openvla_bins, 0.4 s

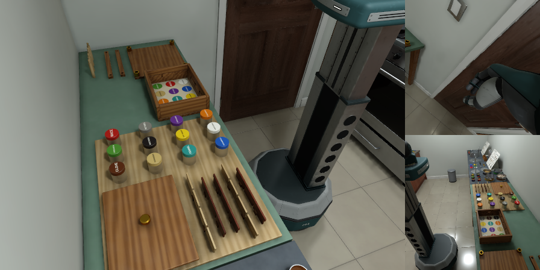R 290 -775 1404, -1 72 69, -38 -64 67, 15, tips 15 32 124, 24 62 126, 6 62 125. Base. Camera 767, 1 -72 -70

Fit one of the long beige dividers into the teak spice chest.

128 137 136 128 128 128 40 128 128 128 128 128 128 128 128 128 128 128 128
